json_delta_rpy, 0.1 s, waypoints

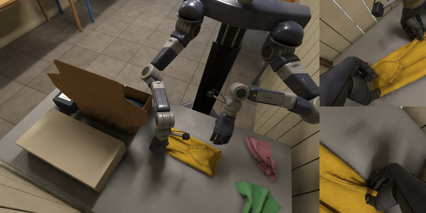R 569 -117 803, -43 0 -91, 91 -1 -43, 19, tips 15 29 124, 21 64 125, 4 63 125, -13 64 122, -28 65 109. L 457 87 901, 0 0 -100, -100 1 0, 25, tips 15 -27 124, 21 -66 125, 4 -67 125, -12 -66 122, -27 -69 109. Base. Camera 912 -22 1642, -55 -21 -81, -40 92 4

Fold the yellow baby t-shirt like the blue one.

{"right": {"position": {"x": -1.2, "y": 1.1, "z": 0.8}, "rotation": {"roll": -0.2, "pitch": -0.5, "yaw": 0.5}, "grip": 0.16, "thumb": {"thumb_x": 0.0, "thumb_y": 2.0, "thumb_z": 0.0}, "index": {"index_x": 0.0, "index_y": -3.4, "index_z": 0.0}, "middle": {"middle_x": 0.0, "middle_y": -3.1, "middle_z": 0.0}, "ring": {"ring_x": 0.0, "ring_y": -3.1, "ring_z": 0.0}, "little": {"little_x": 0.5, "little_y": -4.0, "little_z": 0.0}}, "left": {"position": {"x": -0.2, "y": -0.3, "z": 0.6}, "rotation": {"roll": 0.0, "pitch": 0.2, "yaw": 0.3}, "thumb": {"thumb_x": -0.1, "thumb_y": 0.8, "thumb_z": 0.3}, "index": {"index_x": 0.0, "index_y": -0.2, "index_z": 0.0}, "middle": {"middle_x": 0.2, "middle_y": -0.3, "middle_z": 0.3}, "ring": {"ring_x": 0.0, "ring_y": -0.2, "ring_z": 0.0}, "little": {"little_x": 0.3, "little_y": 0.5, "little_z": -0.1}}, "base": {"forward": 0.3, "left": 0.6, "turn_left": 0.0}}
